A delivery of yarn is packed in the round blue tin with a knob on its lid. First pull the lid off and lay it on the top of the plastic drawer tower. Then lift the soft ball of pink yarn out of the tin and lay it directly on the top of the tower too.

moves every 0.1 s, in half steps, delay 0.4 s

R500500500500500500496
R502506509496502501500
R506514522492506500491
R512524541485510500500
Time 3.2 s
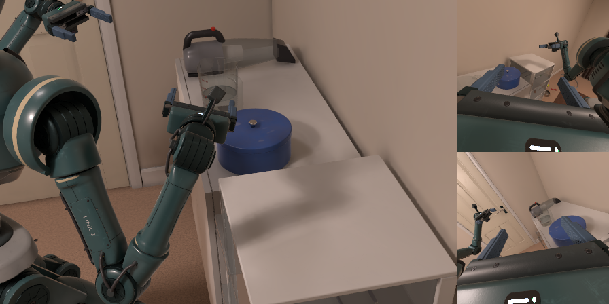C533 R478638516501507600596527497110e439698448 L407633601578507438437506422110e313677609

R518534557477514502493
R521542568472518503500
R522546572470520502492
R522546572470520502500
R524544573468520502492
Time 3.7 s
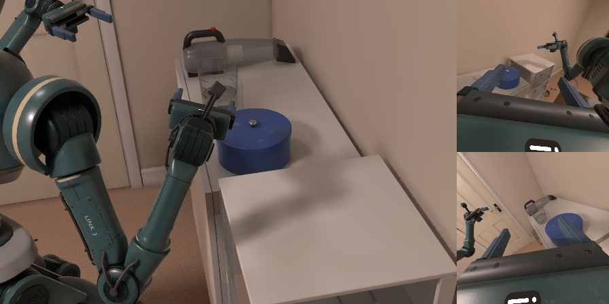C533 R479642522506515599596527490094e440697447 L407633601578507438437506422110e312677609

R523546575470520502500
R523546577470522502492
R525550577470522502500
R528552574470520502492
R529554568470520502500e567462582
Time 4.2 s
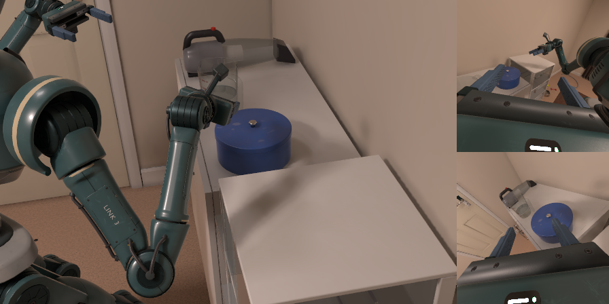C533 R485654541521541589592523467075e454688444 L407633601578507438438506422110e312677609

R531556562468522502495
R531556554468522504500
R529554545470520504500
R524546533475516501500
R517536523479512501500
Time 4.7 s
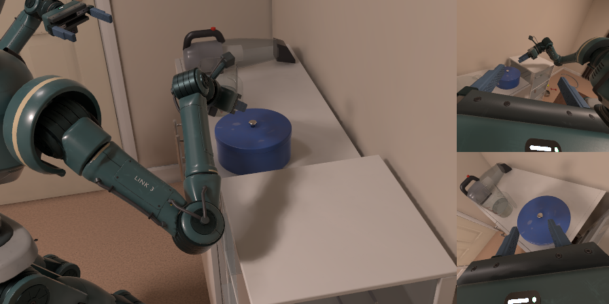C533 R492668560535563569583513446055e476674457 L407633600578507438438506422110e312677609

R511522511487508501500
R505508504496504501497
hold
hold
hold
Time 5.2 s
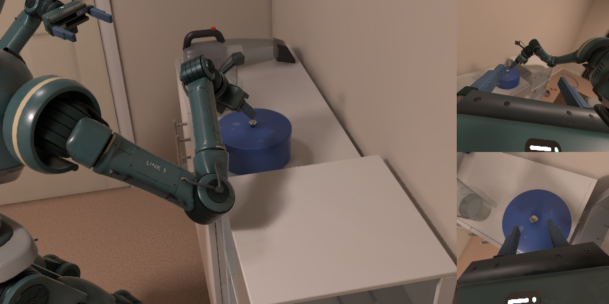C533 R498680570543577547574500432054e480675478 L407633601578507438438506422110e312677609

hold
R506514508500500500496
R513528514500500500489
R519540520
R521542522500500500496
R519540520
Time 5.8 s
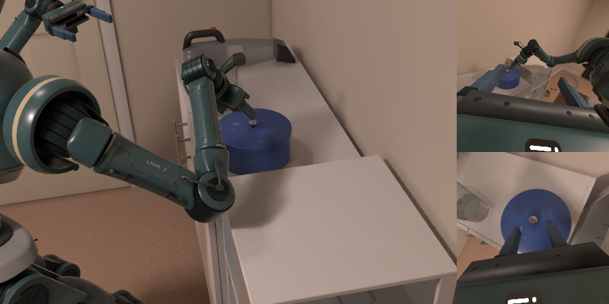C533 R499680570543578546573500432048e480675480 L407633601578507438437506422110e312677609

R514532516
R508518508
hold
hold
R500498500500500500464
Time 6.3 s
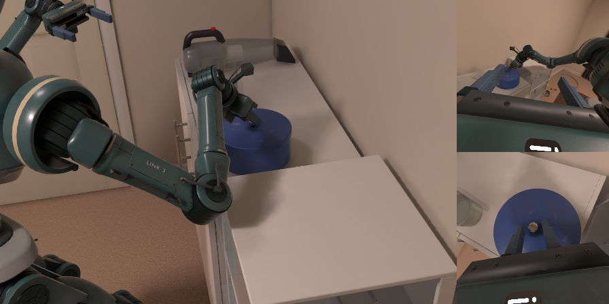C533 R504690575543578545573500431036e479677481 L407633601578507438437506422110e312677609

hold
hold
hold
hold
hold
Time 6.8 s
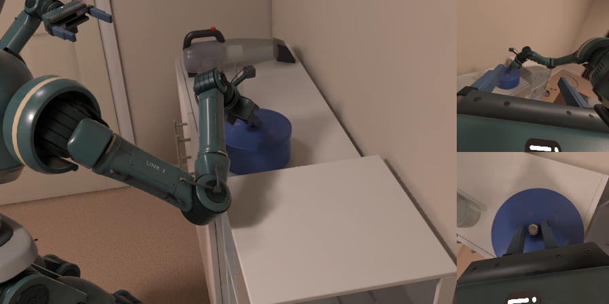C533 R504692576543578546573500431028e478678482 L407633601578507438437506422110e312677609

hold
R500494500
R500486500
R500474500
R500470500
R500472500
R500478500
R500488500
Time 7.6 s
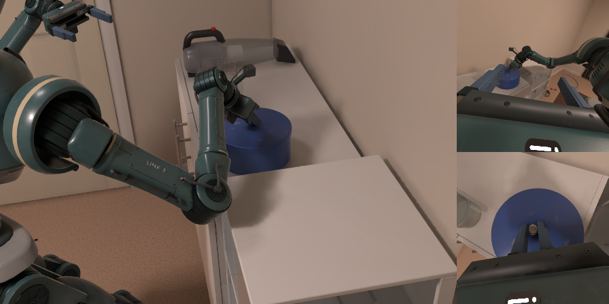C533 R504690576543578546573500432020e478677482 L407633601578507438437506422110e312677609

hold
hold
R505488489500504500500
R514476473500508500500
R526468449500514500500
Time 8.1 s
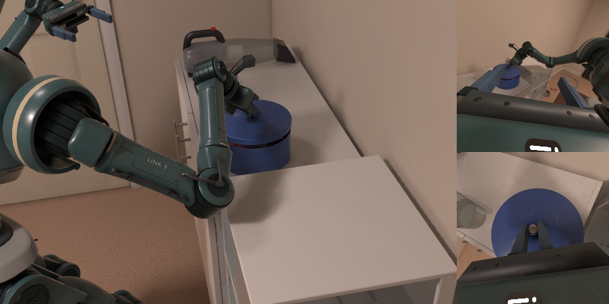C533 R504685576543578546573500432020e480675484 L407633601578507438437506422110e312677609

R536470429500520500500
R546480413500524500500
R549492403500524500500e500486425
R552498400500524500500
R553500398500526500500
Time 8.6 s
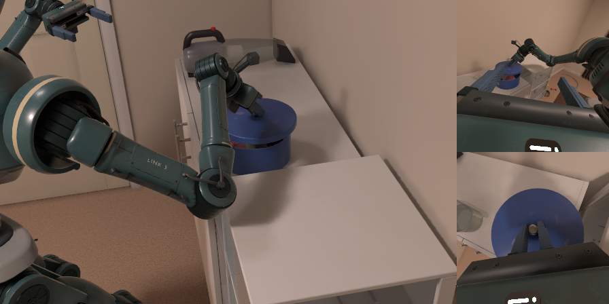C533 R508680568546578542568500426020e481673481 L407633601578507438437506422110e312677609

R551500398500526500500
R551500398500526500500
R551498398498526499500e482478431
R551500398498524499500e474494443
R551500398498524499500e469508454
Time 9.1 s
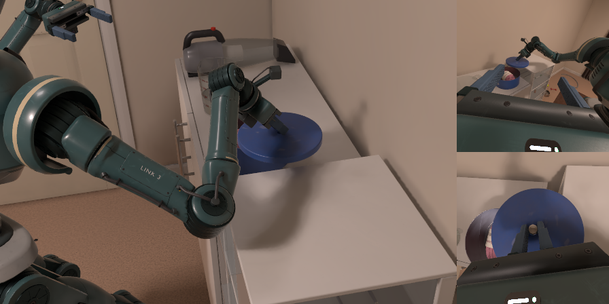C533 R521678543554578531550501413020e481668461 L407633601578507438437506422110e312677609

R551500396498526499500
R551500398500526500500
R549502397500526500500
R549504397498526499500
R549504395498526499500
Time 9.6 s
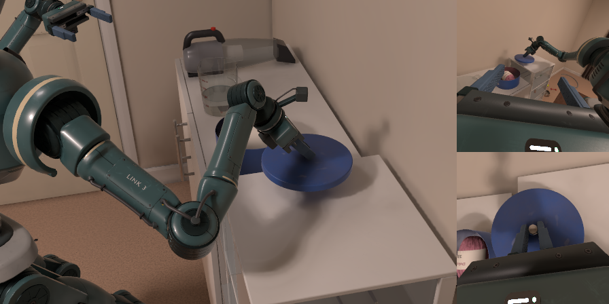C533 R535678517560578519529500404020e476664444 L407633601578507438437506422110e313677609

R548506399500526500500
R545512402500526500500
R536526423498520499500
R526540441498512499500
R516546463
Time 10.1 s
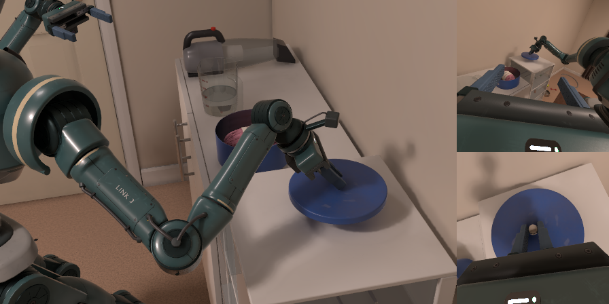C533 R548678490563578505507500400020e469669438 L407633601578507438437506422110e312677609

R510542478
R505532491
R501524498
hold
R498514501
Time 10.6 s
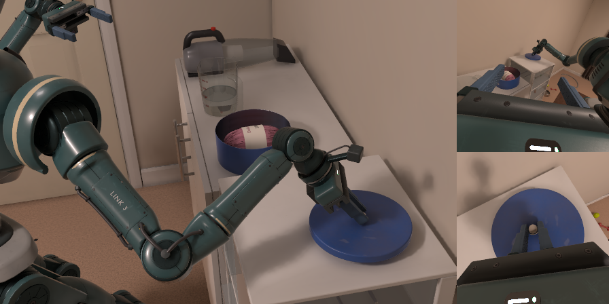C533 R556687474563578497495500400020e465672436 L407633601578507438437506422110e312677609

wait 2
R498506501
R498500501
R500500500
R500500500499500502520
hold
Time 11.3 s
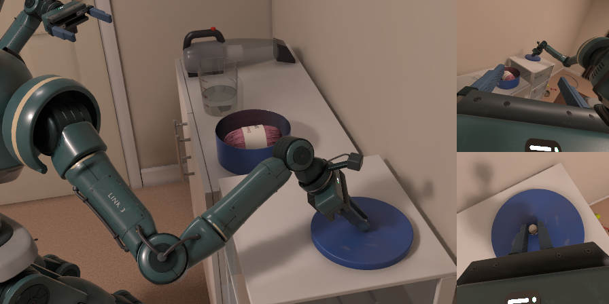C533 R556689473564577497495500400020e463674436 L407633601578507438437506422110e312677609

hold
hold
R500496500500500500506
R493484502
R483468508500498500512
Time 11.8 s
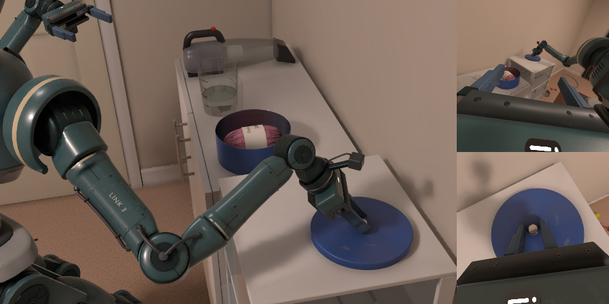C533 R556689473563578496495500400035e463673436 L407633601578507438437506422110e312677609

R470456527500496500500
R458456549502496501510
R451470574502494501500
R448490592499494502506
R450500600499494502500
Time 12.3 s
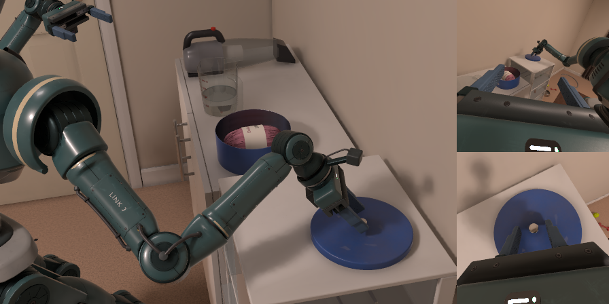C533 R555686474563578497495500400054e464673436 L407633601578507438437506422110e312677609

R449502602500494500507e539458510
R449502602502494501500e544446512
R448502600501494502507e548444523
R451502597501494502500e547448533
R453502591502494501506e543464547
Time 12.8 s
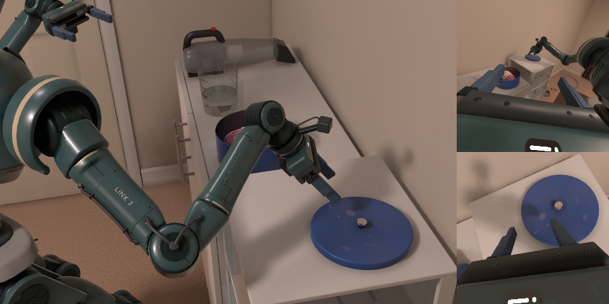C533 R542680493562578500500499400071e468670439 L407633601578507438437506422110e312677609

R454502591502494501500e535498563
R450504598501494502507e531520583
R449502602501494502500e527520590
R447502602500492500506e524512594
R447500602500492500500e520502595
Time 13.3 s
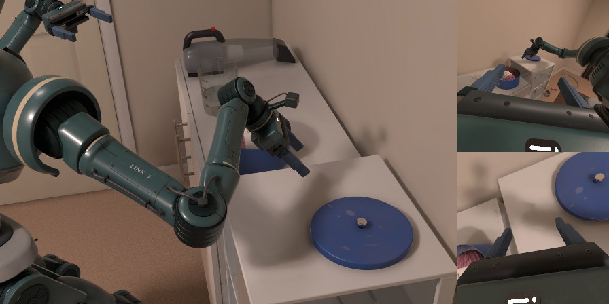C533 R528680518562579502505499400091e480657446 L407633601578507438438506422110e312677609

R447504602501494502506e517492596
R448510600502494501500e512488592
R448518598500492500500e507486589
R450528592500492500500e503482582
R455536581501494502500e501474571
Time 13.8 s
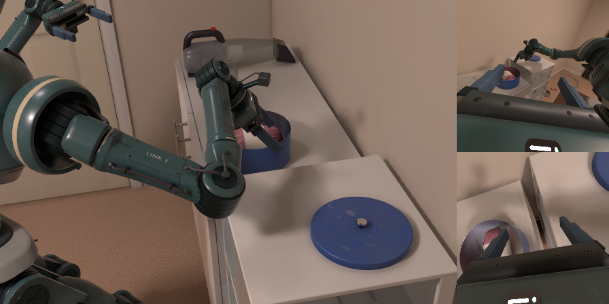C533 R515681544561579506510499401104e487661470 L407633601578507438438506422110e313677609

R465534561501496502500e500478552
R476526541e499484535
R488516522500498500500e499490518
hold
R500502500
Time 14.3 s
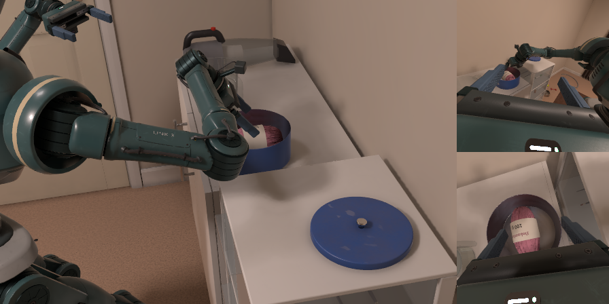C533 R502687568560580509515499401110e489656492 L407633601578507438437506422110e313677609

hold
hold
R500500500
R502504501
R506514502e503492497
R512528501500500500497e504492495
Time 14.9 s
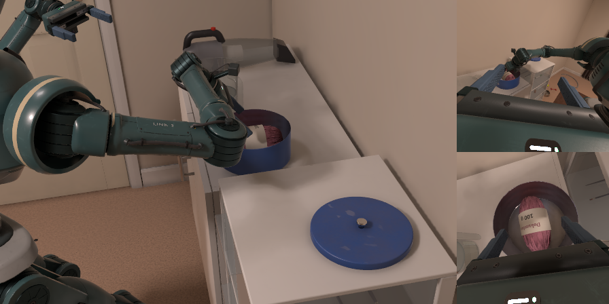C533 R499690574559580510516500401110e488654497 L407633601578507438437506422110e312677609

R516538502e502498494
R518548503500498500495
R520550503
R520550501
R516538502
R510528501
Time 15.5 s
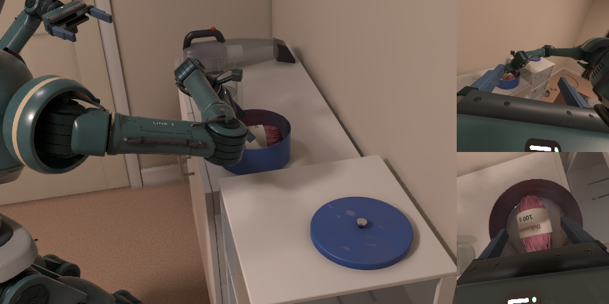C533 R501696574559580509516500401107e489653497 L407633601578507438437506422110e312677609

hold
hold
R499500502500500500460
R500500500500500500460
R500500500500500500460
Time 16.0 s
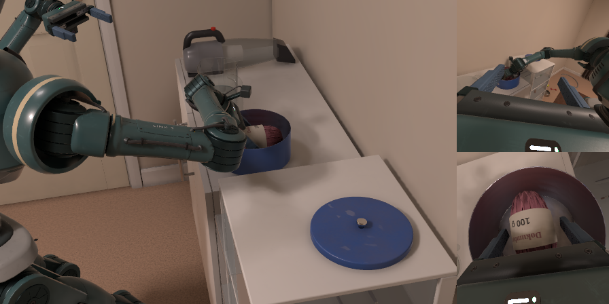C533 R505707575559580510517500401105e488656496 L407633601578507438437506422110e312677609

R500500500500500500460
R500500500500500500468
hold
hold
hold
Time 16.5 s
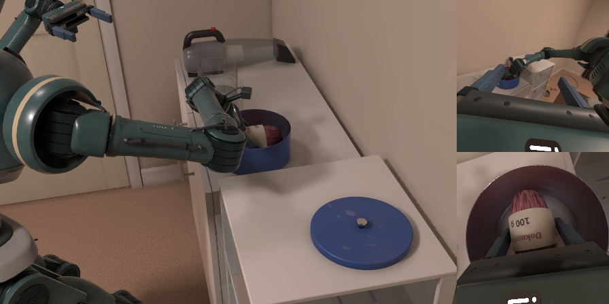C533 R505707575559580510517500401082e488657496 L407633601578507438437506422110e312677609

hold
hold
hold
R500484500
R500464500
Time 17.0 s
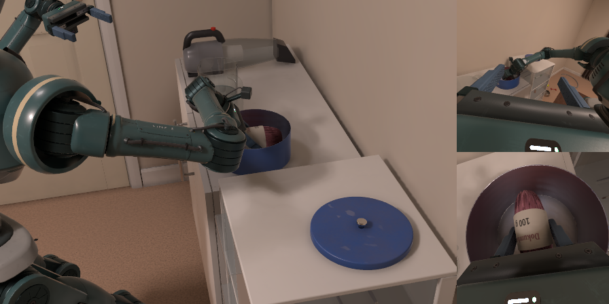C533 R505707575559580510517500401060e488657496 L407633601578507438437506422110e312677609

R501434502
R501416498
R502404486
R506406469500498500500
R512426441
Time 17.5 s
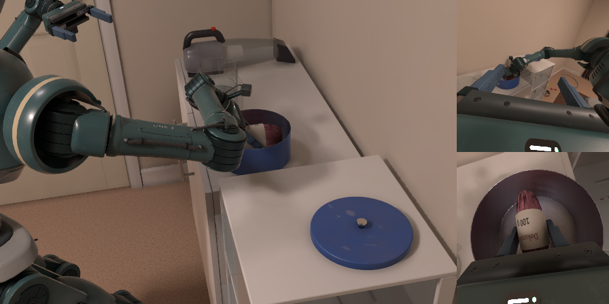C533 R505704575559580510517500401053e488655496 L407633601578507438437506422110e312677609

R517454415500496500500
R519480399
R521494394500496500500
R521500394
R521500394499498502500
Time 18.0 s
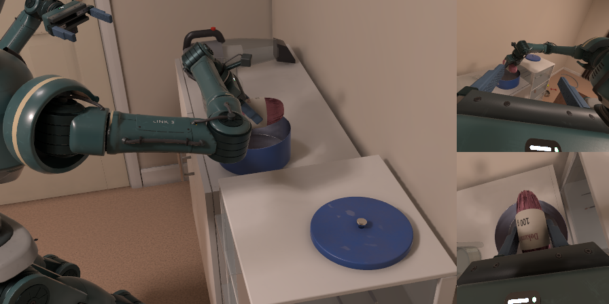C533 R506682568559580511518500402053e491647490 L407633601578507438437506422110e312677609

R521500394499498502500
R520500396498496499500
R521500394498496499500
R519504393
R517516407500498500500e439454413
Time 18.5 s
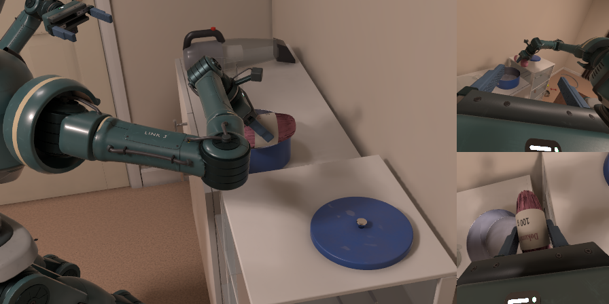C533 R512679541559580513522500402053e490640460 L407633601578507438437506422110e312677609

R514528425500498500500
R509532451
R505534474
R502528492
R501524498
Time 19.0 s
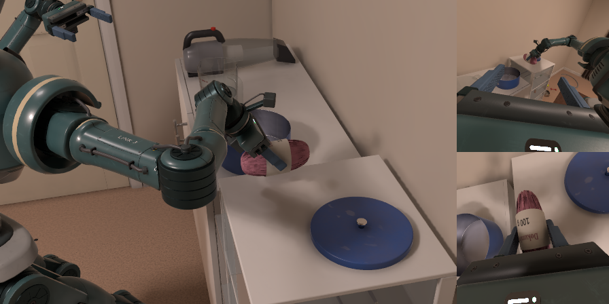C533 R517680514558580515524500403053e476627433 L407633600578507438437506422110e312677609

hold
R498506499
hold
hold
R500500500500500500500
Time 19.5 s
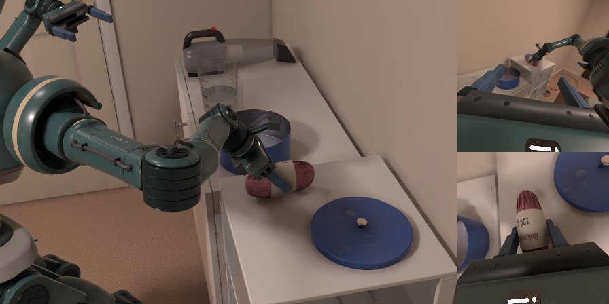C533 R518688508558580515525500403053e472624428 L407633601578507438437506422110e313677609

hold
hold
hold
R500500500500500500534
hold
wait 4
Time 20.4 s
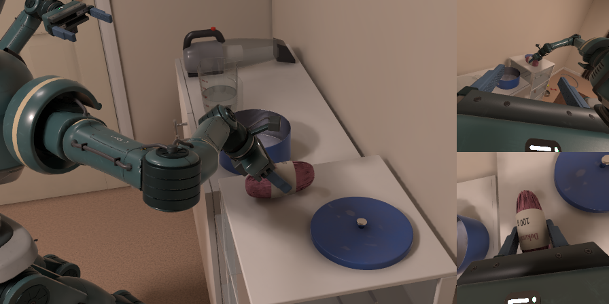C533 R518688508559580515525500403057e472624428 L407633601578507438437506422110e313677609

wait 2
R498498499500500500511
R494488498499500502500
R486472496499500502520
R481452495
R475434493500500500503
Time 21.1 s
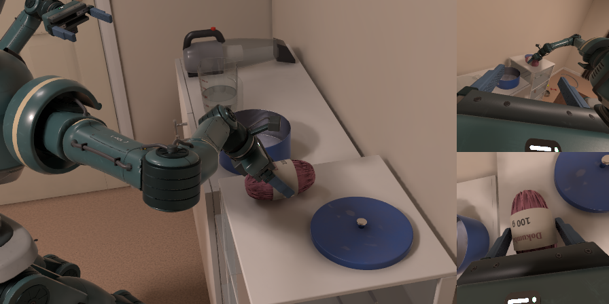C533 R518688508559580515525500403087e472624428 L407633601578507438437506422110e313677609

R471420492
R469418494
R471424494
R477438494
R483456495
